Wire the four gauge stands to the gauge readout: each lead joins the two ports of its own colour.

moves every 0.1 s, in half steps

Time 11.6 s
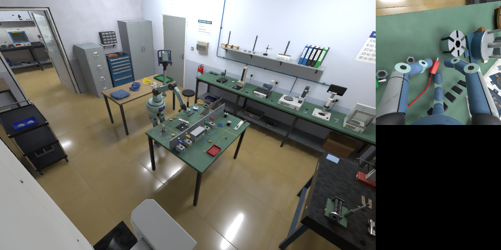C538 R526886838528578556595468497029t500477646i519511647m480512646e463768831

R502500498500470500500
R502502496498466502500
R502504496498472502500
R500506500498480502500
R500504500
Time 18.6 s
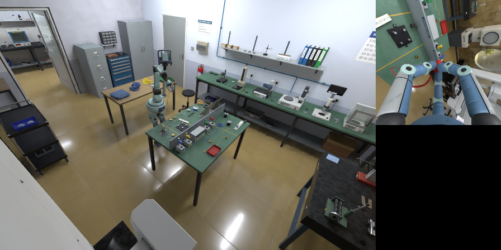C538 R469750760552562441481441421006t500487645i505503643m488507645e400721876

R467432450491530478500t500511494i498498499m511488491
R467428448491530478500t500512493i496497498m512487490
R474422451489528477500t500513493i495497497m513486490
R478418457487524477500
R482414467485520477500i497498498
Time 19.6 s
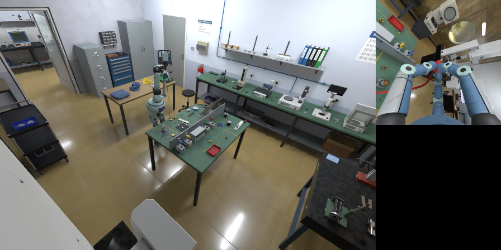C538 R459706742545527415434445448005t500487645i504502642m488507645e402722871

R508418502485502485500
R508416502485502485500
R508418502483500485500
R508422502483500485500t499514493i499499500m513486490
R506438500487500489500
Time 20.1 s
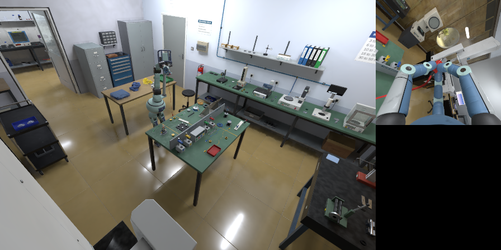C538 R461684742546509412426449456005t500487645i504502642m488507645e403722867

R506456500492500490500
R504478500
hold
hold
Rt499514492i500499500m513485489
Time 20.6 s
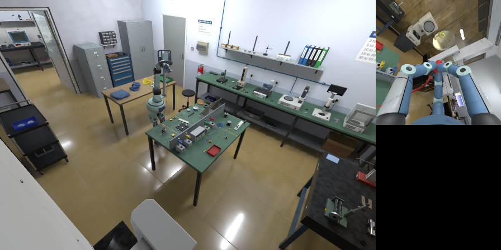C538 R462677742546504412424450458005t500487645i504502642m488507645e404722865

hold
hold
hold
hold
hold
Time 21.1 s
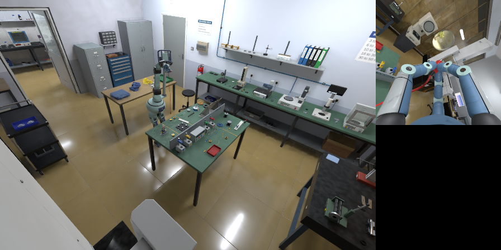C538 R462677742546503412424450458005t500487645i505502643m488507645e404722865

Rt499513492i500501500m513485490
hold
hold
hold
hold
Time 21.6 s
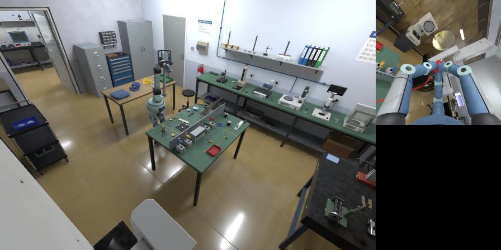C538 R462677742546503412424450458006t500487645i505503643m488507645e404722865

hold
hold
hold
hold
hold
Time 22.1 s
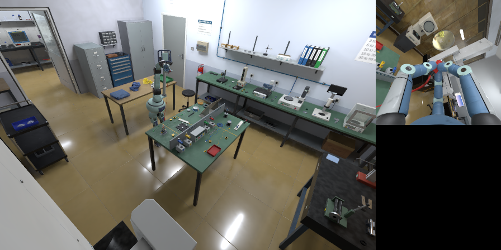C538 R462677742546503412424450458006t500487645i505503643m488507645e404722865

hold
hold
hold
hold
hold
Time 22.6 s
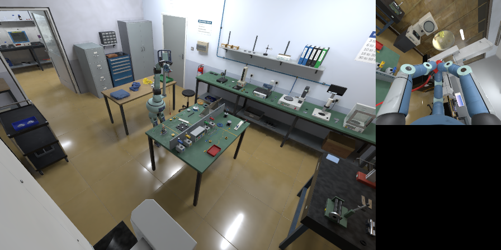C538 R462677742546503412424450458006t500487645i505503643m488507645e404722865

hold
hold
hold
hold
hold
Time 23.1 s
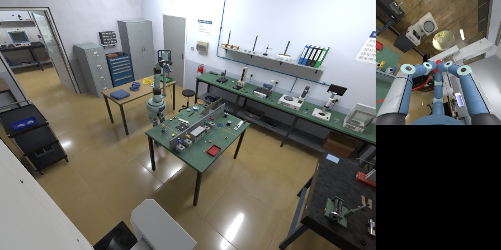C538 R462677742546503412424450458006t500487645i505503643m488507645e404722865

hold
hold
hold
hold
hold
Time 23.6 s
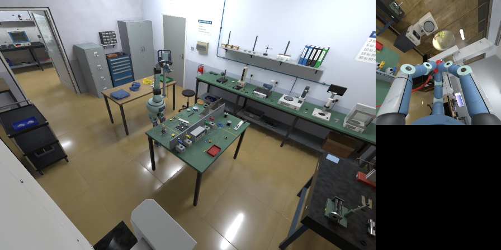C538 R462677742546503412424450458006t500487645i505503643m488507645e404722865

hold
hold
hold
hold
hold
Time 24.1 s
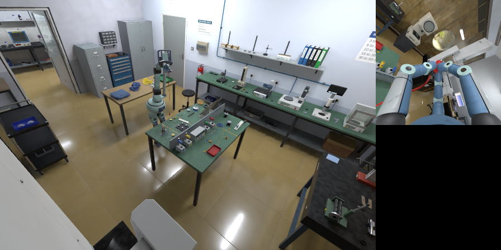C538 R462677742546503412424450458006t500487645i505503643m488507645e404722865

hold
hold
hold
hold
hold
